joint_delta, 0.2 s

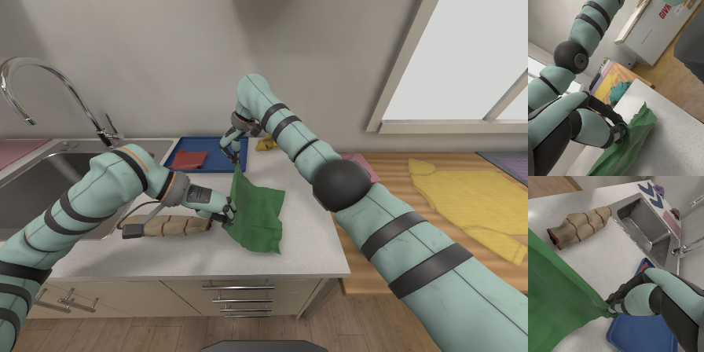R joints 95 1 -21 33 95 -112 -10, 583 84 1027, 0 -21 -98, 4 98 -21, 0, tips 11 42 104, 19 42 106, 2 40 106. L joints 48 53 -22 132 115 -86 6, 372 84 1027, 14 -21 -97, 1 98 -21, 0, tips 14 -41 102, 19 -47 106, 4 -35 102. Torso joints 234. Base. Head 0 35. Camera 154 1 1364, 73 0 -68, 0 -100 0

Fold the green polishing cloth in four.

R455518501574502497529500t506530483i496477487m503488493 L511498479496498489500500t504477486i497521489m501505497 B500500500
